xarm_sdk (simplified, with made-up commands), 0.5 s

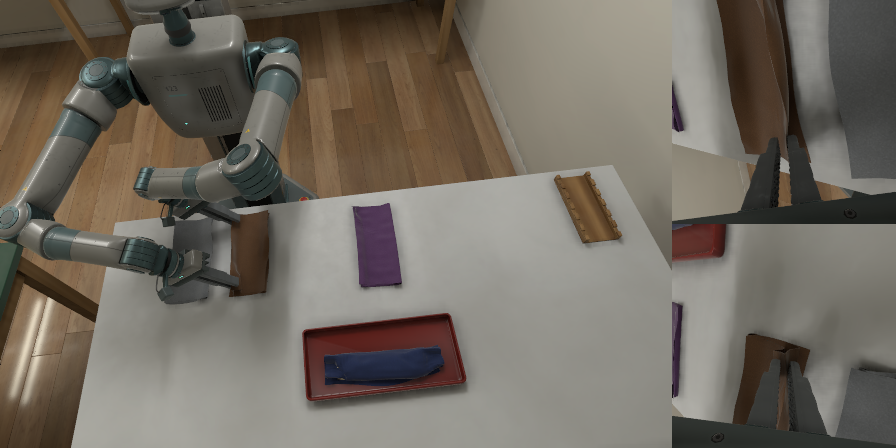R 586 36 891, 0 59 -81, -2 -81 -59, 11. L 383 37 891, 0 59 -81, -2 -81 -59, 11. Base. Camera 1062 329 1934, -51 1 -86, 11 99 -6
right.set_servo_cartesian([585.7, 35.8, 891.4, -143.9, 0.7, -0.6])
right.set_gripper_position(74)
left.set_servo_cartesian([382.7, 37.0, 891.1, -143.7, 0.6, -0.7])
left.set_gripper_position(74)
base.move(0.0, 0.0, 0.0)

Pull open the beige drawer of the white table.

right.set_servo_cartesian([585.7, 34.7, 896.5, -143.9, 0.7, -0.6])
right.set_gripper_position(94)
left.set_servo_cartesian([382.5, 36.1, 896.8, -144.0, 0.6, -0.7])
left.set_gripper_position(94)
base.move(-0.2, 0.0, 0.0)
